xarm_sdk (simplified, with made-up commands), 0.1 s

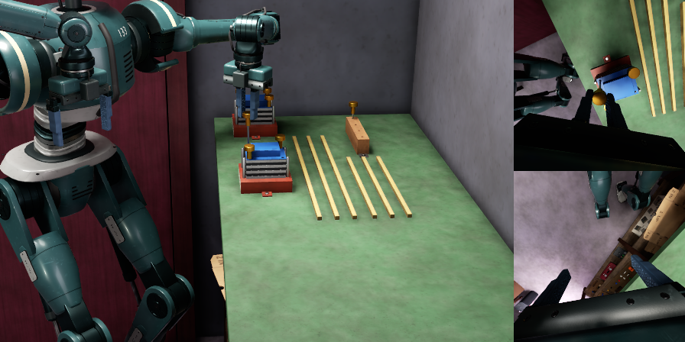R 291 -198 1052, 0 0 -100, 0 100 0, 110. L 316 275 974, -2 1 -100, 98 18 -2, 23. Base. Camera 1562 -1133 1623, -60 70 -39, 76 65 0
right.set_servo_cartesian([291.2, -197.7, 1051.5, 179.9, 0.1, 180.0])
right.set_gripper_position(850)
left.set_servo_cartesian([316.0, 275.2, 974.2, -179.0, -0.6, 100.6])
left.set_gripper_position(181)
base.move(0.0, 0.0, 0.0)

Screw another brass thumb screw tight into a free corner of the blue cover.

right.set_servo_cartesian([291.2, -197.6, 1051.5, 179.9, 0.0, 180.0])
left.set_servo_cartesian([316.4, 275.5, 969.4, -178.7, -0.6, 100.6])
left.set_gripper_position(88)
base.move(-0.1, 0.0, 0.0)
